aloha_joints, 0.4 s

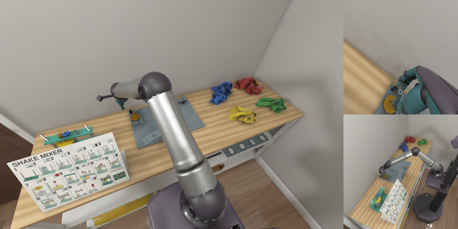R joints -9 55 13 67 -41 27 42, 733 186 180, -1 -1 -100, 100 5 -1, 29, tips 15 25 125, 24 69 125, 6 69 125, -10 40 66, -22 39 60. Torso joints 810. Base. Camera 16 126 832, 61 -25 -75, -37 -93 0
[-0.158, 0.955, 0.235, 1.173, -0.711, 0.478, 0.736, 0.30, 0.015, 0.025, 0.125, 0.024, 0.069, 0.125, 0.006, 0.069, 0.125, -0.010, 0.040, 0.066, -0.022, 0.039, 0.060, 0.810, 0.000, 0.000, 0.000]

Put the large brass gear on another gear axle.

[-0.071, 1.098, 0.214, 1.138, -0.755, 0.346, 0.724, 0.30, 0.015, 0.025, 0.125, 0.024, 0.069, 0.125, 0.006, 0.069, 0.125, -0.010, 0.040, 0.066, -0.021, 0.039, 0.060, 0.810, 0.000, 0.000, 0.000]
